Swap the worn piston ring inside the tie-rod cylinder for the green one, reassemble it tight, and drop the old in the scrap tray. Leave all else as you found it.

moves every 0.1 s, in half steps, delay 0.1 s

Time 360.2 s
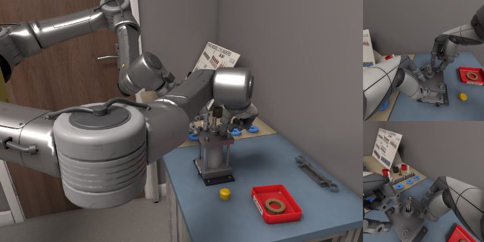C524 R529586423474591533578500563009t516532634i517567635m507547580r489544571e472539317 L512587428526591467422500437007t516466634i517433635m507453580r489457571e440509503

R506498468 L490500539i500499500
R523500471t500498501 L480502535t501494499
R532502468 L476500533t502493498i500498500
R541508488 L464500504t502490498
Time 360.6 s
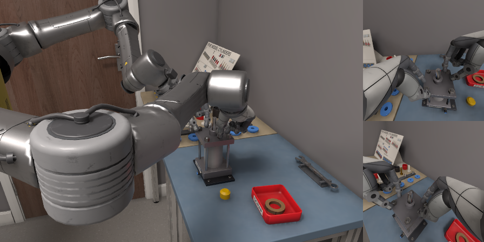C524 R528585418474591533577499564007t516534634i518569636m507547580r489544571e470539312 L511586436527591467422500437013t515473636i517434635m507453580r489457571e438509508

R541508522i499499500 L459500472t501496499e504496492
R518496537 L480498465t500501500e513496475
R486494535 L504496468e518504467
R472496531 L518496465e518506467
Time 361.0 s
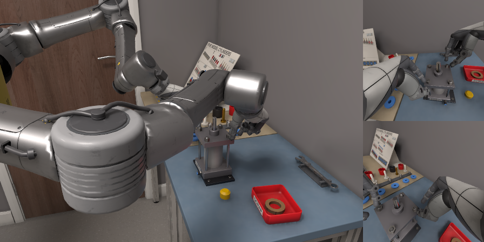C524 R536587419473591533578500563008t516533634i517568636m507547580r489544571e472540318 L506587433527591467422500437006t516464634i516432635m507453580r489457571e438508508

R466498536 L524498465e518508465
R458500510t502510498 L534500496i501509499e509508486
R455500480t502509498 L539498528e498506508
R478498465t501503499 L516498537i500501500
